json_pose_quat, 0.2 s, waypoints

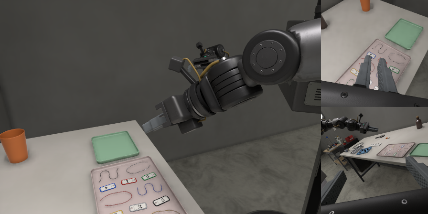R 458 -88 248, -2 100 -7, 97 0 -23, 110. L 474 504 222, 80 -16 -58, -33 -92 -21, 14. Camera 302 928 441, 31 -88 -35, -94 -33 -2
{"right": {"position": [0.458, -0.088, 0.248], "rotation": [0.538, -0.570, -0.459, -0.418], "gripper": 0.110}, "left": {"position": [0.474, 0.504, 0.222], "rotation": [0.014, -0.865, 0.200, -0.460], "gripper": 0.014}}

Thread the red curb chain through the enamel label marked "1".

{"right": {"rotation": [0.539, -0.569, -0.459, -0.418]}, "left": {"position": [0.494, 0.509, 0.184], "rotation": [0.013, -0.897, 0.131, -0.422]}}
